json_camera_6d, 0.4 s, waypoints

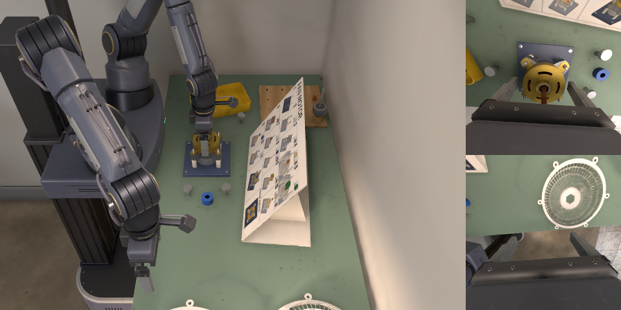R -168 219 937, 0 69 73, 0 73 -69, 110. L -84 -49 1414, 0 69 72, 0 72 -69, 102. Base. Camera 1086, 0 -69 -73
{"right": {"position": [-0.168, 0.219, 0.937], "rotation": [1.000, -0.001, -0.002, 0.000, 0.727, -0.687], "gripper": 0.110}, "left": {"position": [-0.084, -0.049, 1.414], "rotation": [1.000, -0.001, -0.005, -0.003, 0.724, -0.690], "gripper": 0.102}, "base": [0.000, 0.000, 0.000]}

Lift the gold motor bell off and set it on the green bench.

{"right": {"position": [-0.168, 0.219, 0.937], "rotation": [1.000, -0.001, -0.002, -0.001, 0.726, -0.687], "gripper": 0.110}, "left": {"position": [-0.084, -0.049, 1.414], "rotation": [1.000, -0.001, -0.004, -0.002, 0.725, -0.689], "gripper": 0.062}, "base": [0.000, 0.000, 0.000]}
